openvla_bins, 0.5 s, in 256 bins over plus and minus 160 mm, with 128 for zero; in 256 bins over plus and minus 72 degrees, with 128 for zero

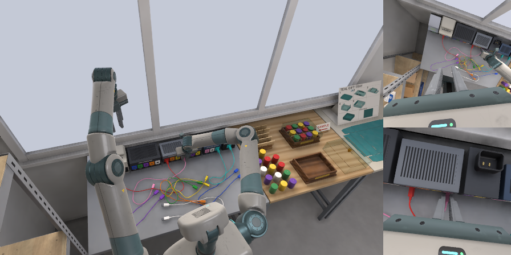R -50 203 1637, -13 44 89, 95 -20 24, 12. L -330 -3 1085, -4 70 71, 73 -47 50, 30. Base. Camera 1348, 3 -71 -71

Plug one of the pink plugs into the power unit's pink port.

131 135 122 128 128 128 0 128 127 129 128 128 128 59 128 128 128
